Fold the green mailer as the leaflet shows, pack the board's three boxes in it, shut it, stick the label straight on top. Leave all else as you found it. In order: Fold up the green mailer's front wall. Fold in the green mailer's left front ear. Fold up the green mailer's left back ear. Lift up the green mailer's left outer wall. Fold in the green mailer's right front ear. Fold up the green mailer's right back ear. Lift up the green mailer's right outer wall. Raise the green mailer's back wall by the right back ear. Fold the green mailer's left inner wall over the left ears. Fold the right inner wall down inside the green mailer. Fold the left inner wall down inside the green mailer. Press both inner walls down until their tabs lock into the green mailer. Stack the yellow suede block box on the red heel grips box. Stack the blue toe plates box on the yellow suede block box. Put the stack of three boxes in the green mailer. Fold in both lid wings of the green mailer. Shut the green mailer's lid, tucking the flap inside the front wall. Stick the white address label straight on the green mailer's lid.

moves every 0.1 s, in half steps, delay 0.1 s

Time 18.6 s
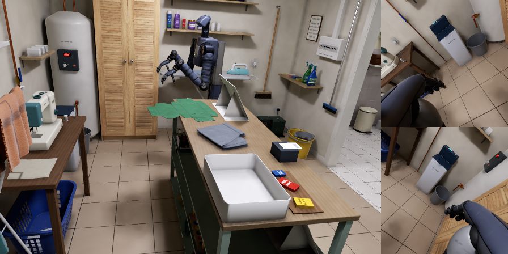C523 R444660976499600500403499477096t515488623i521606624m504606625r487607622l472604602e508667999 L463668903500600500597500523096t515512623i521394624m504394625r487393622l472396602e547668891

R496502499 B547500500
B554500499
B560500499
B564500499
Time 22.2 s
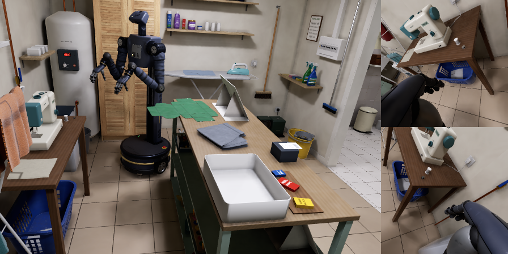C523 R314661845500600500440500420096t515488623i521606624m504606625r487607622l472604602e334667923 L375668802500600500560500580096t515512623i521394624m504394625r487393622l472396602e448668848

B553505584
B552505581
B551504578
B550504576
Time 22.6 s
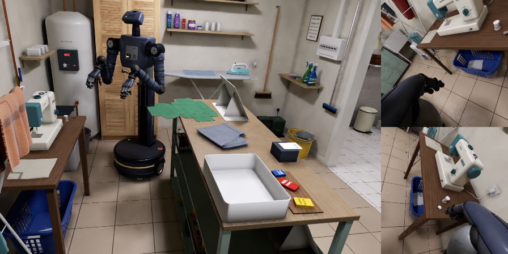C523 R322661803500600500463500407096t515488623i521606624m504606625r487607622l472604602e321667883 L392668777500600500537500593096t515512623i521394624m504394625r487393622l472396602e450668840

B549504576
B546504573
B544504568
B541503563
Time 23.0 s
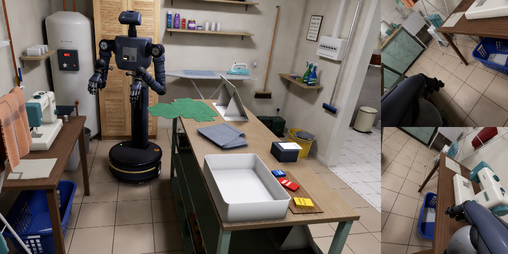C523 R337661768500600500485500401096t515488623i521606624m504606625r487607622l472604602e318667845 L411668758500600500515500599096t515512623i521394624m504394625r487393622l472396602e454668833

B538503557
B535503553
B531502548
B527502540
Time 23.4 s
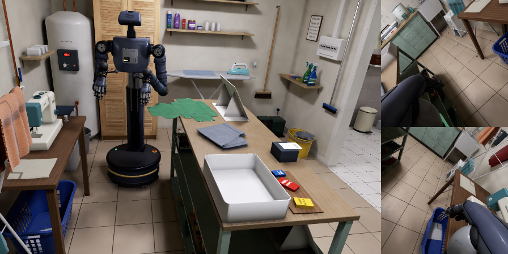C523 R356661743500600500504500400096t515488623i521606624m504606625r487607622l472604602e322667815 L430668747500600500496500600096t515512623i521394624m504394625r487393622l472396602e458668829

B523502534
R498498504 L498498502 B520502528
B515501521
B511501514
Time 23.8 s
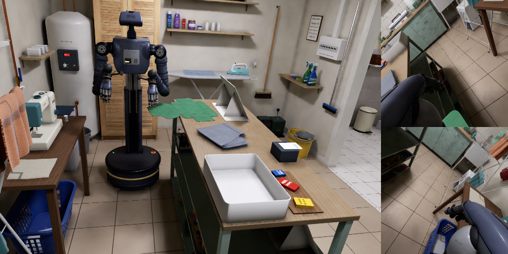C523 R370661729500600500516500401096t515488623i521606624m504606625r487607622l472604602e328667797 L443668742500600500484500599096t515512623i521394624m504394625r487393622l472396602e461668826

B506501509
R497498504
hold
hold
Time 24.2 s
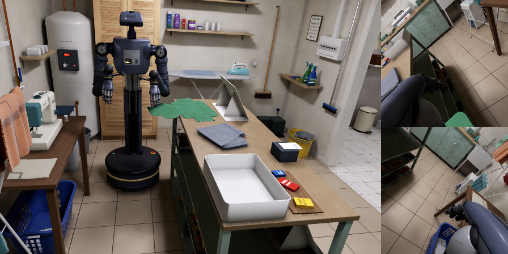C523 R373661725500600500518500402096t515488623i521606624m504606625r487607622l472604602e329667792 L446668740500600500482500598096t515512623i521394624m504394625r487393622l472396602e462668825

hold
hold
hold
R500500500
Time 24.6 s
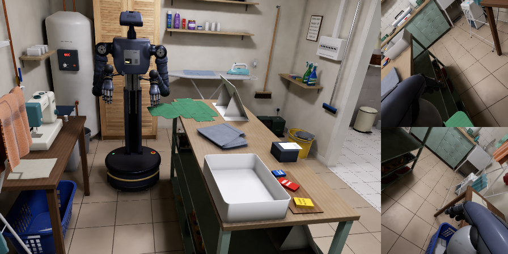C523 R373661726500600500518500402096t515488623i521606624m504606625r487607622l472604602e329667792 L446668740500600500482500598096t515512623i521394624m504394625r487393622l472396602e462668825

hold
hold
hold
B501500500
B507500498
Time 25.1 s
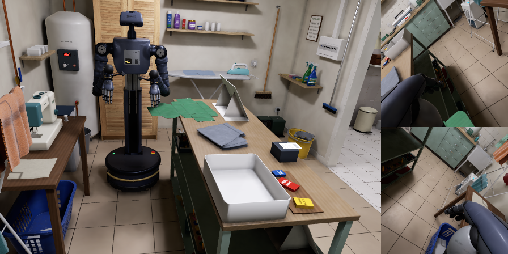C523 R373661726500600500518500402096t515488623i521606624m504606625r487607622l472604602e329667792 L446668741500600500481500598096t515512623i521394624m504394625r487393622l472396602e462668825

B518500494
B531500486
B542499478
B551498473
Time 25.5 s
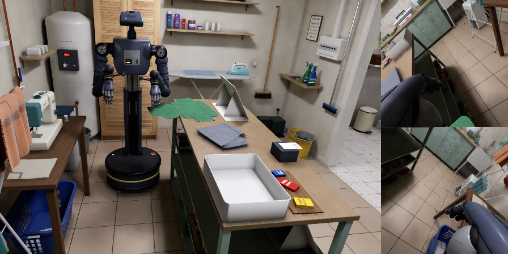C523 R375660720500600499519499402096t515488623i521606624m504606625r487607622l472604602e331667785 L448668735500600500481500598096t515512623i521394624m504394625r487393622l472396602e463668818

B557497473
R498500500 B562497473
L498500500 B565497475
B565497476
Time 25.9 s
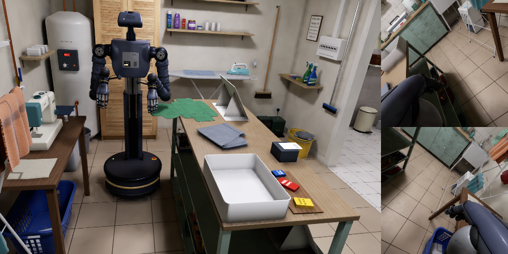C523 R371661696500600500512500401096t515488623i521606624m504606625r487607622l472604602e332667765 L445668707500600500488500599096t515512623i521394624m504394625r487393622l472396602e466668790

B561497478
B556497481
B549497485
B540498489
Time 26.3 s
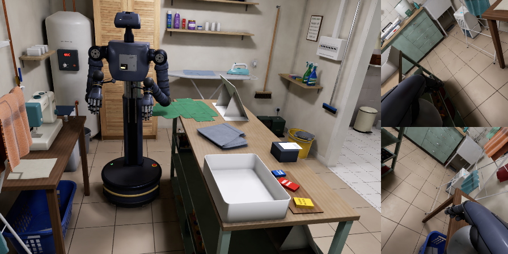C523 R367661671500600500506500400096t515488623i521606624m504606625r487607622l472604602e332667743 L441669676500600501494499600096t515512623i521394624m504394625r487393622l472396602e467668758

L502498504 B529498494
R502498504 B516498498
hold
B500498506
